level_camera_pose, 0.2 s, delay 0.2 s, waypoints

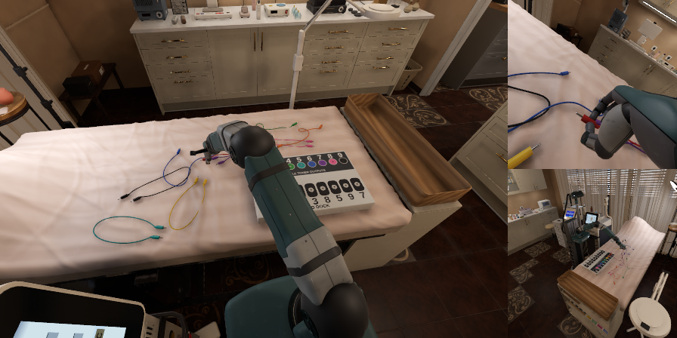R -216 751 709, -19 98 -4, -22 0 97, 0, tips 18 34 106, 19 54 109, 7 45 64. Base. Head -12 49. Camera 798, 0 75 66, 100 0 0
R446688427481598496478500597000t500500500i500500500m500500500 B500500500 E500500

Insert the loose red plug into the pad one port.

R463658420506600503450500587000t502521486i506476481m500500499 E500497
